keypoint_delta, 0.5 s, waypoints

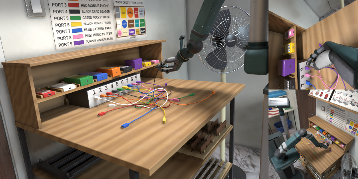R 124 215 1272, -93 17 34, 34 76 56, 0, tips 19 38 124, 24 48 124, 4 50 126. Base. Camera 1117, -2 25 97, 100 8 0

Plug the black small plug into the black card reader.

R500500500t498515494i498493497m501490494 B426500500
